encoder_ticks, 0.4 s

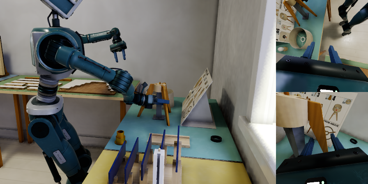R joints 67 26 -111 92 -22 -70 -88, 594 -89 120, 98 5 -20, 13 -91 40, 56. L joints 64 84 -52 99 -62 88 -102, 408 370 305, 9 -53 -84, -86 39 -34, 48. Torso joints 434. Base. Camera 171 -1374 553, 20 94 -27, 98 -20 1
2813,2346,786,3099,1798,1253,1049,56,2777,2999,1451,3178,1348,3044,886,48,434,0,0,2048

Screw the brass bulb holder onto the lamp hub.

2810,2355,785,3127,1795,1234,1043,56,2777,3000,1451,3178,1348,3044,887,48,434,0,0,2048
